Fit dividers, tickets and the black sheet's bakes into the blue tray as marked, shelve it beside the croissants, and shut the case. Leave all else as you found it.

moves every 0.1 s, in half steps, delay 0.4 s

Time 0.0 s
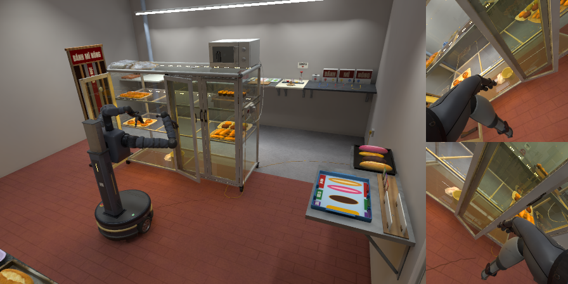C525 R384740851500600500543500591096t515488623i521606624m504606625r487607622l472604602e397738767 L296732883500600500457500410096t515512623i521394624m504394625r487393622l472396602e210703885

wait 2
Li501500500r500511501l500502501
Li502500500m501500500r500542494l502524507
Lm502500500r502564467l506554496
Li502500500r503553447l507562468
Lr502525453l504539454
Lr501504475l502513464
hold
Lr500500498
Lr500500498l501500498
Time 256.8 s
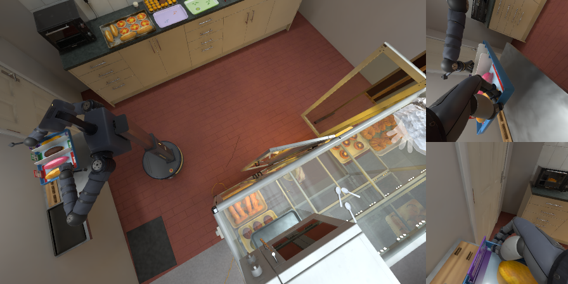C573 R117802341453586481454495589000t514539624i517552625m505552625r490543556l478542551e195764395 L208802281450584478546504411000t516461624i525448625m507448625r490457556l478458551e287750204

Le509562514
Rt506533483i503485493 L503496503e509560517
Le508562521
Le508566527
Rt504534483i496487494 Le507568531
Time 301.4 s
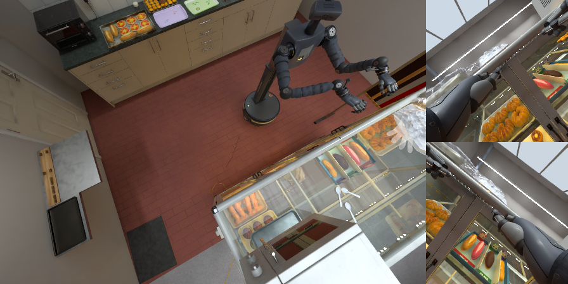C573 R738749383539582458555443440000t564595580i523581605m505584611r487579606l468569591e632756422 L796749415513582444482557580000t564404580i524420605m505416611r487421606l468431591e781787507

R483508536 L482506535
R494504516 L492504514
hold
hold
L500500500
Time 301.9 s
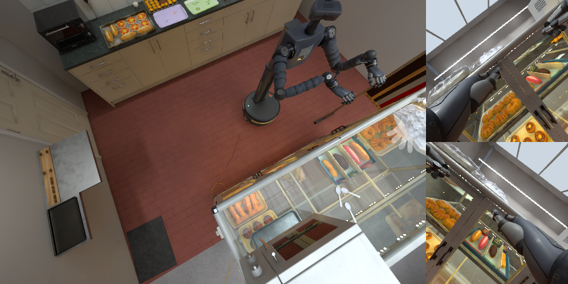C573 R729753400539582458555442440000t564595580i523581605m505584611r487579606l468569591e623761423 L787753432513582444482558580000t564404580i524420605m505416611r487421606l468431591e781797517

R499498501
hold
hold
R500500500
hold
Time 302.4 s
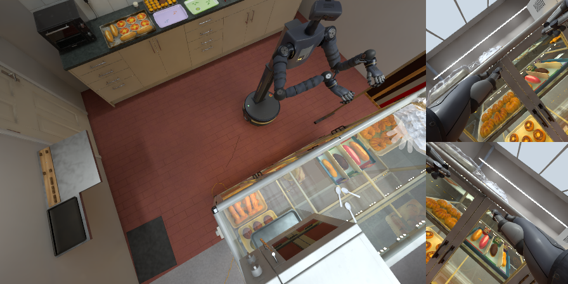C573 R728753402539582458556443440000t564595580i523581605m505584611r487579606l468569591e623761423 L786753434513582445482557580000t564404580i524420605m505416611r487421606l468431591e781797518

hold
hold
hold
hold
hold
hold
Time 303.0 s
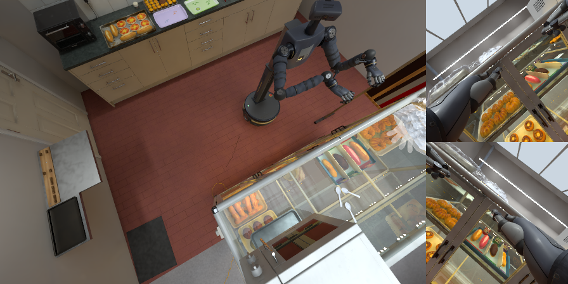C573 R728753402539582458556443440000t564595580i523581605m505584611r487579606l468569591e623761423 L786753434513582445482557580000t564404580i524420605m505416611r487421606l468431591e781797518

hold
hold
hold
hold
hold
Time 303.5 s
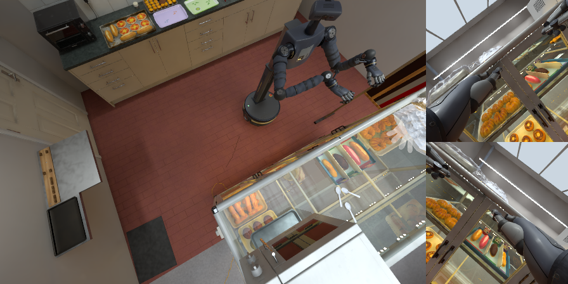C573 R728753402539582458556443440000t564595580i523581605m505584611r487579606l468569591e623761423 L786753434513582445482557580000t564404580i524420605m505416611r487421606l468431591e781797518

done
